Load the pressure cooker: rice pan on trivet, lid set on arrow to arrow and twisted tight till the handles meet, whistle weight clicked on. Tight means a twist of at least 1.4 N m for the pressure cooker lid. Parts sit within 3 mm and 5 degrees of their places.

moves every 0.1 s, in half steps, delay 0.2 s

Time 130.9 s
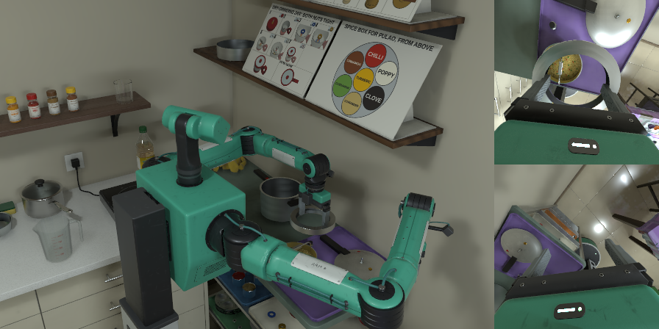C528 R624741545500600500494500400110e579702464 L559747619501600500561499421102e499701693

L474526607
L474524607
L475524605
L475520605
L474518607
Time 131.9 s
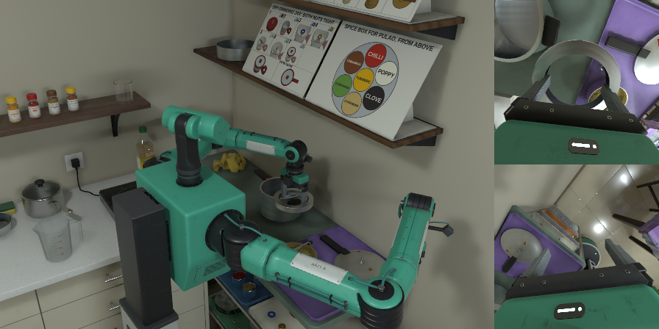C528 R624741545500600500494500400110e579703464 L547760675501600500562499421102e462708718

L474510607
L474508607e460500512
L474506607e465496509
L476504602e468494508
L479504580e477502505
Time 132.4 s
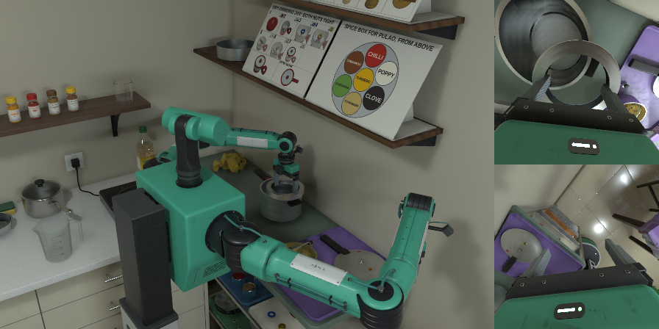C528 R624741545500600500494500400110e579702464 L541763704500600499562499422102e448709723

L486500552
L493496525
hold
hold
hold
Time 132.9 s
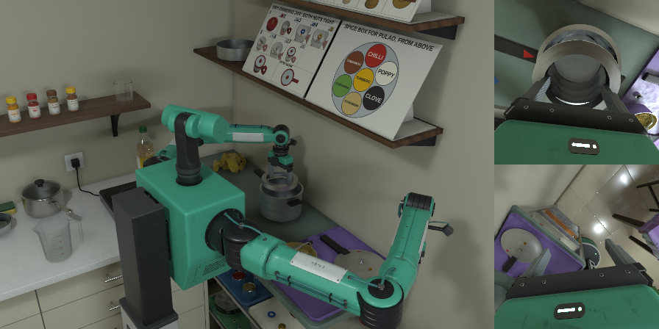C528 R624741545500600500494500400110e579702464 L538764719500600499562499422102e444709723

hold
hold
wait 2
L504516499
L511538499501500503500
L510568501
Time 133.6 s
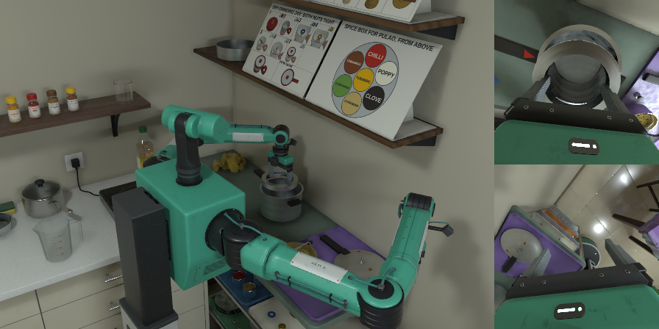C528 R624741545500600500494500400110e579702464 L538764719500600500562499422102e444709723

L506588502
L497600501e508540494
L496600499e511538493
L496590499
L498574499
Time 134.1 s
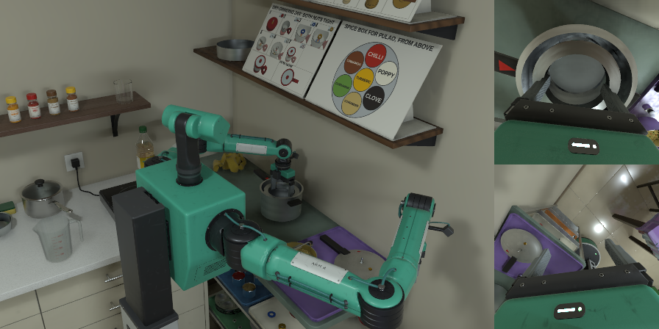C528 R624741545500600500494500400110e579702464 L540786719499600500562501422102e448719722

R498498499 L497552501
L497530501
L498510499
hold
hold
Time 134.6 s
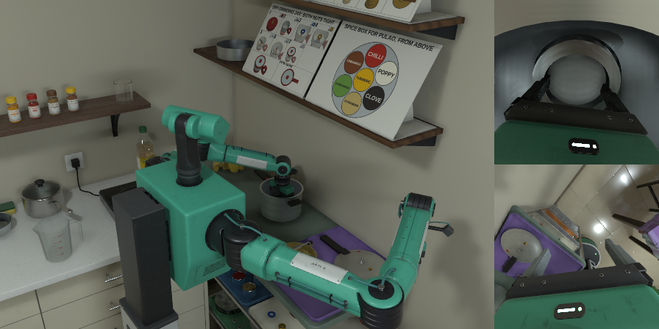C528 R624741545500600500494500400110e579702464 L540800719500600500562500422102e449724721

hold
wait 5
L496500499502500501490
L496500499502500501490
L498500499499500502490
L498498499499500502460
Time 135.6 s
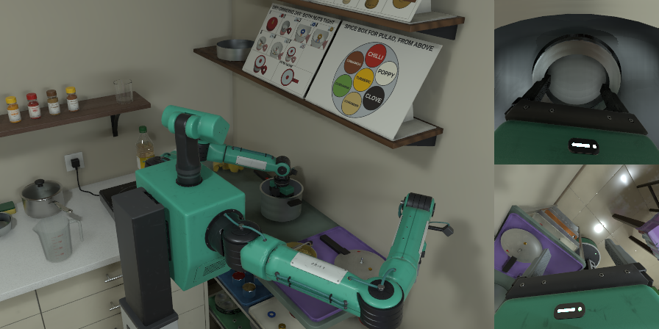C528 R624741545500600500494500400110e579702464 L540801719500600500562500422092e448725721

L498498499500500500460
L497498501501500498471
hold
L496498499500500500500
hold
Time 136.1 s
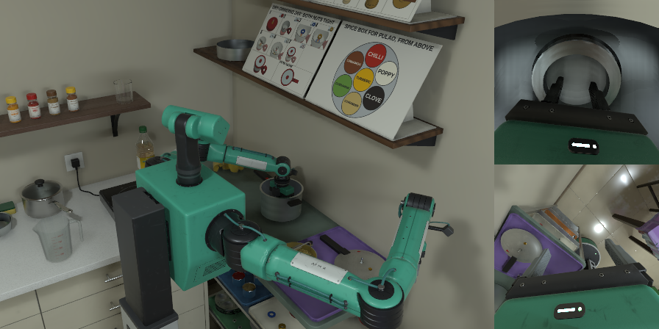C528 R624741545500600500494500400110e579702464 L540801719500600500562500422048e448725721

L498498499
L498492499
L498476499
L498452499
L498420495e500464506
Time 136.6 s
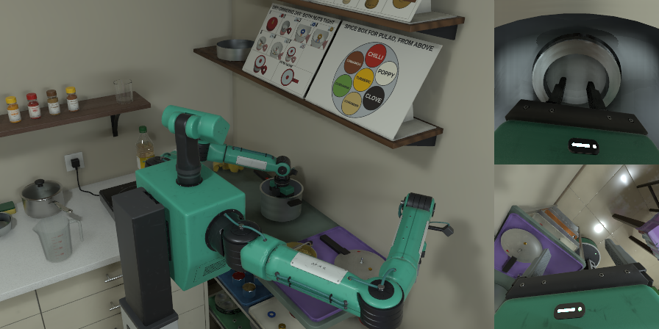C528 R624741545500600500494500400110e579702464 L540799719500600500562500422042e448724721

L498396487e497450508
L498388476
L500392462
L502400444
L504414427
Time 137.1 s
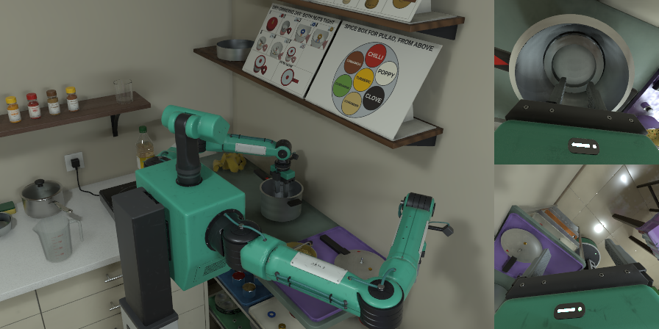C528 R624741545500600500494500400110e579702464 L540774714500600500562500422042e447713723

L503434410500498500500
Re504500506 L505454398e537478491
L506474390
L505488387
L505504386
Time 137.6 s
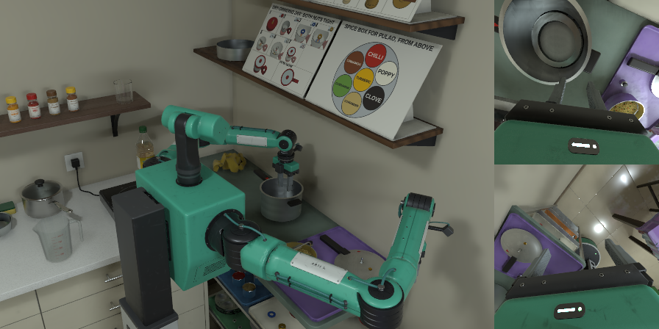C528 R624741545500600500494500400110e579702464 L542759690500600501563501423042e454707721

L505512386
L505520386e562508474
L506524390500498500500
L506526390
L504530389
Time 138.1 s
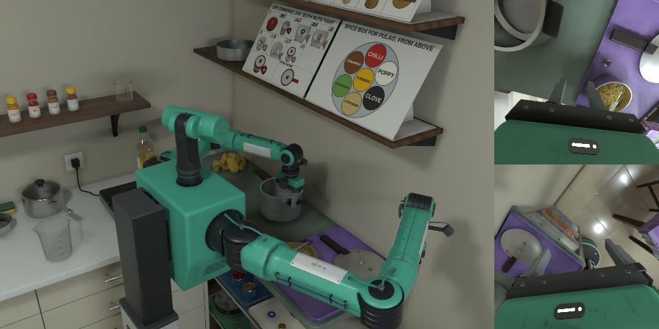C528 R624741545500600500494500400110e579702464 L544762660500600501564501423042e469709715

L504530389
L504532389
L506528390498498499500e569520447
L504526400e562516447
L503516423
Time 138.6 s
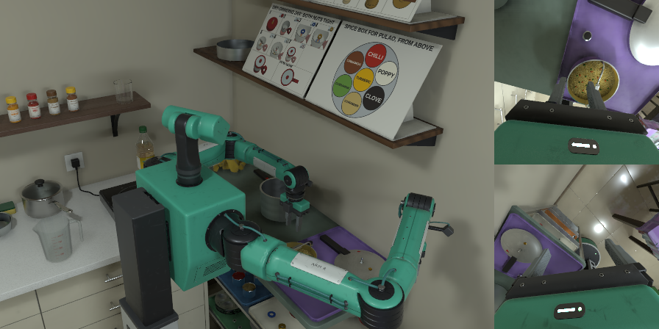C528 R624741545500600500494500400110e579702464 L546770631499600501564501424042e487714703

L500510451
L497502478
hold
hold
hold
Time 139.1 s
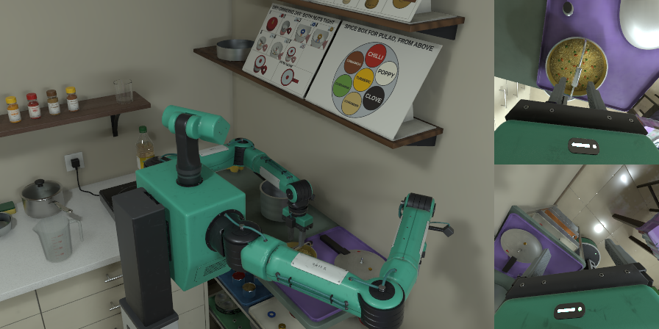C528 R624741545500600500494500400110e579702465 L547773619499600500565501424042e495716696

L499506502500504500500
L499516504501508498500
L499534504501510498500
L499548504498508499500
L499546504
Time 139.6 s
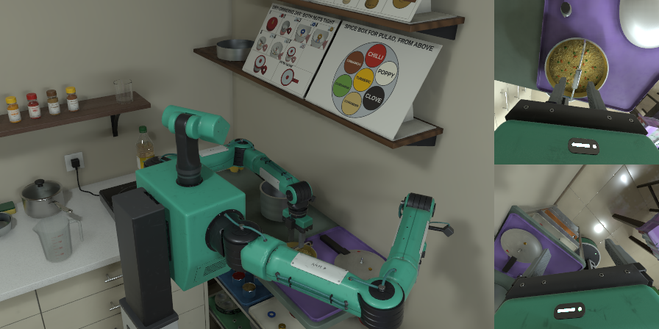C528 R624741545500600500494500400110e579702464 L547777620500600501561500421042e494718696

L497534501
L498516499
hold
hold
L496498501
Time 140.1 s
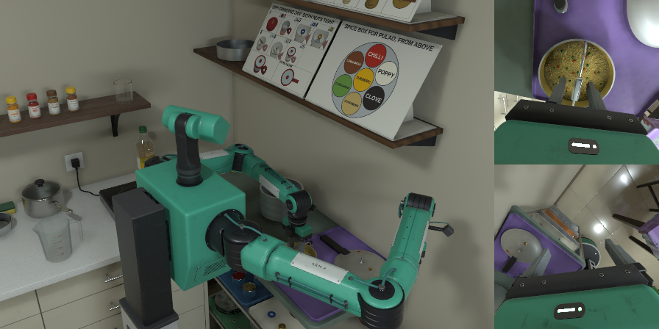C528 R624741545500600500494500400110e579702464 L547785620500600500560500420042e494723696

L496498501501500498460
L497498501501500498460
L497498501500500500465
hold
L497496501
L497482501
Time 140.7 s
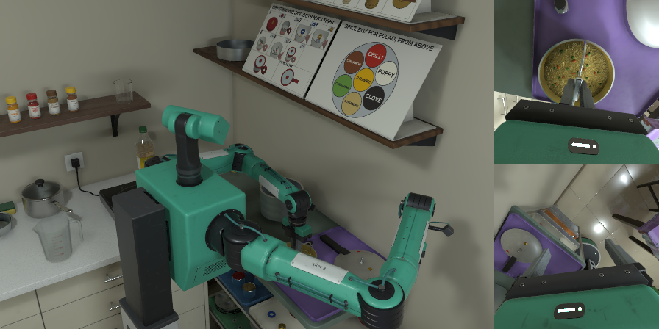C528 R624741545500600500494500400110e579702464 L547784620500600500560500420014e494723696

L497464503
L495434520501498498500e492458516
L493410540501494498500
L492410561500482500500
L491424571500472500500
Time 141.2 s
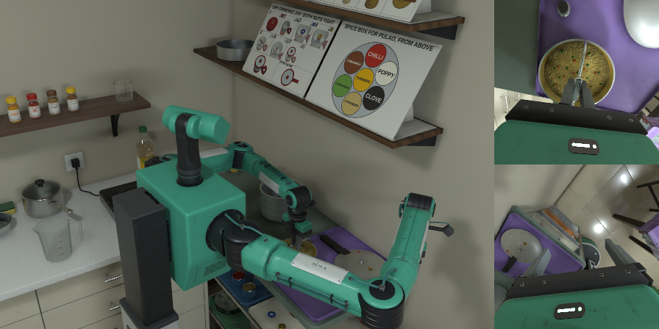C528 R624741545500600500494500400110e579702465 L547776623500600500561500420014e491716699

L491440577501466498500
L492446580501464498500
L489452581500462500500
L491454583500462500500
L491458583499464497500e449476531
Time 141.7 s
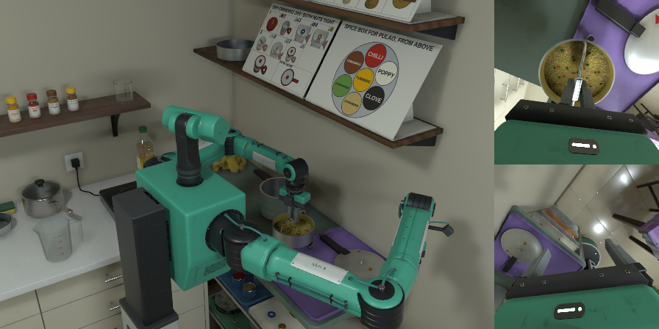C528 R624741545500600500494500400110e579702464 L545760642500600500580500440014e479708710

L490462585501464498500
L489466587500462500500
L489466587500462500500
L489470587501464498500
L489472587501464498500
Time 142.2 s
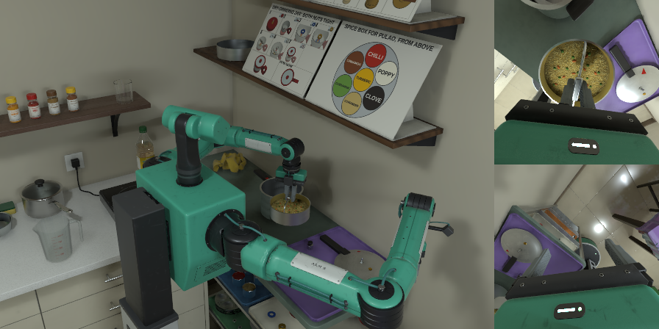C528 R624741545500600500494500400110e579702464 L544751665500600500596500471014e465704717

L489474589500462500500
L491476590500462500500e466488512
Re502502505 L491480590500464500500e466490512
L489484589501464498500e470492509
L489488589501464498500e472498507
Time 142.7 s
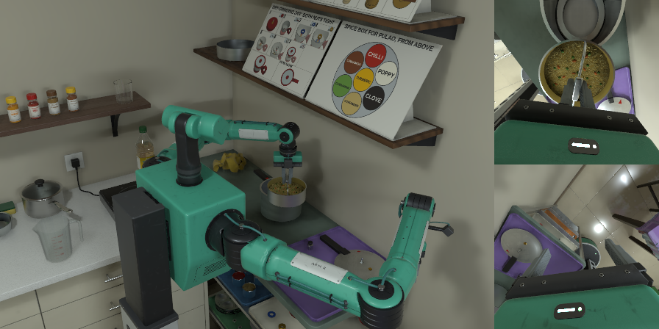C528 R624740545500600500494500400110e579702464 L542745688500600500600500504014e454702721

L491490590500462500500e479498506
L489500587500464500500e484504505
L489508581500466500500e486506504
L492512561501474498500e489504502
L493510538500482500500
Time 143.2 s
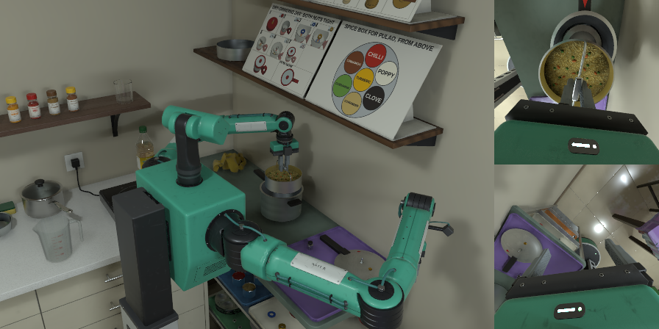C528 R624741545500600500494500400110e579702464 L540745712500600500593500537014e447702723

L497502516
hold
L499494497501500498500
hold
L496496499
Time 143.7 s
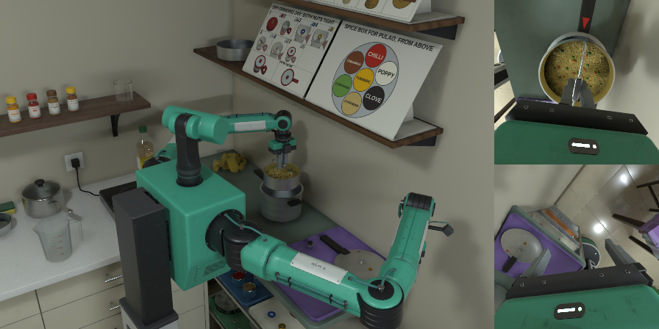C528 R624741545500600500494500400110e579703464 L539748719500600500588500547014e446703723

L496508499500498500500
L499526497500494500500
L499552497
L499572497500496500500
L498584499
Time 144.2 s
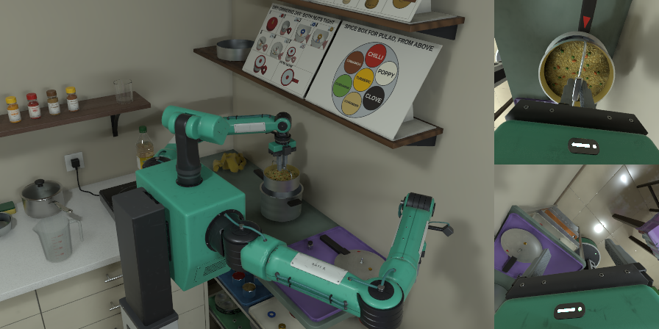C528 R624741545500600500494500400110e579703464 L540753719500600500587499550014e446706723

L498584499e503536497
L498570499e503528497
L496552499e510518497
L496534499
L496518499
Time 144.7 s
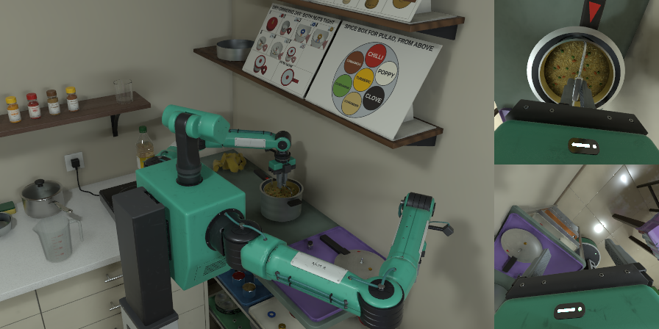C528 R624741545500600500494500400110e579702464 L540774719501600500586499551014e446714723

L498504499
L498496499
hold
hold
L498500499501500498540
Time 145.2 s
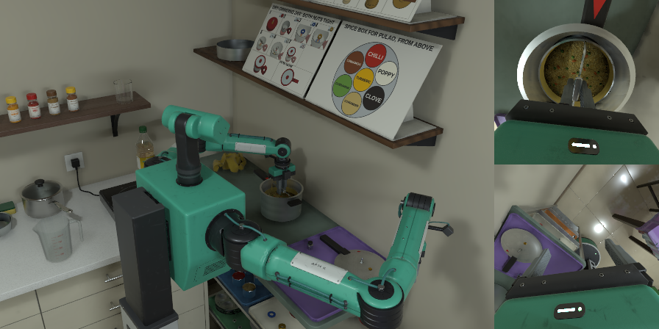C528 R624741545500600500494500400110e579702464 L540779719500600500586500551014e446715723

L498498499501500498540
L496500499500500500540
L497498501500500500528
L497500501
hold
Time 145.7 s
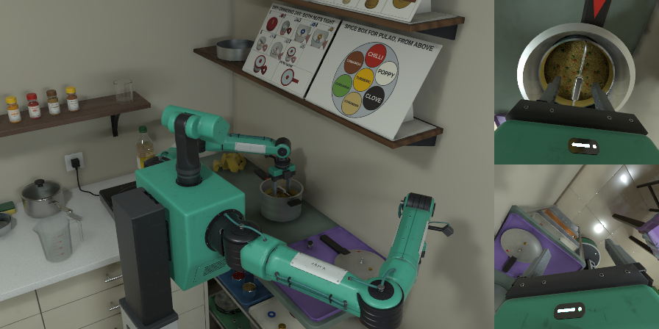C528 R624741545500600500494500400110e579702464 L540779719500600500586500551076e446716723

L496488499
L497470497
L508450484
L525436458
L544442433
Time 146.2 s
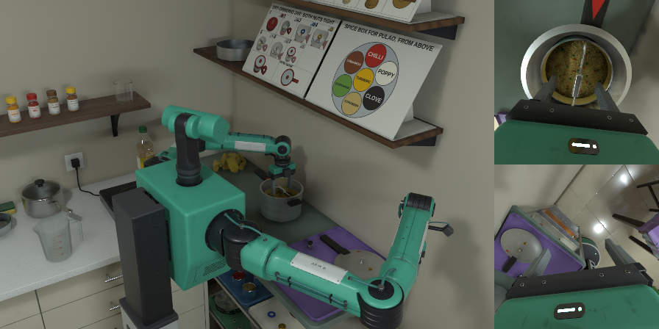C528 R624741545500600500494500400110e579702464 L540773718501600500586499551076e447714723

L557462414e570486480
L562484405e579490474
L562496405500498500500
L561506407
L561512407
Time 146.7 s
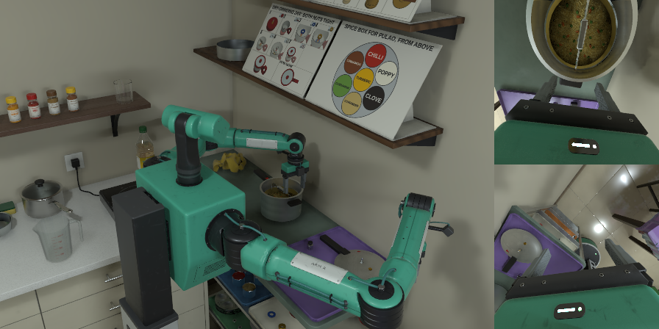C528 R624741545500600500494500400110e579703464 L555765696500600501586500551076e464710717

L561518407e581510454
L561522407499498497500e581510449
L561524407e578516444
L561528409e578520438
L561532409500498500500e578516432
